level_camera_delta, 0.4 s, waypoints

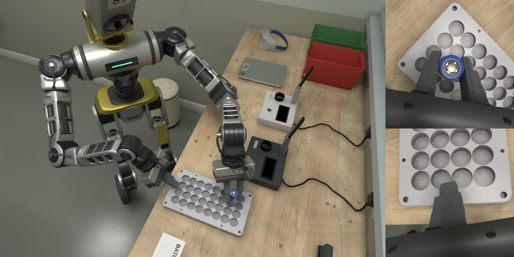R -62 797 429, 60 79 -15, -24 -1 -97, 0. L 123 743 361, 7 91 -40, -99 1 -16, 26. Camera 835, 0 76 64, 100 0 0

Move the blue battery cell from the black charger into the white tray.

R499508500501500502501 L500512497500500501492
